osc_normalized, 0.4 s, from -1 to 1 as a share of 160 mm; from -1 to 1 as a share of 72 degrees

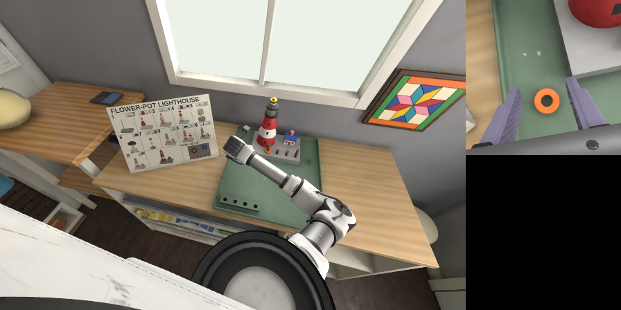R 766 159 64, 62 4 -79, 8 -100 2, 50. Base. Camera 242 24 698, 60 20 -78, 32 -95 0

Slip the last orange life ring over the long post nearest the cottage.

[-0.007, 0.009, -0.183, 0.000, 0.000, 0.000, 0.10, 0.000, 0.000, 0.000]
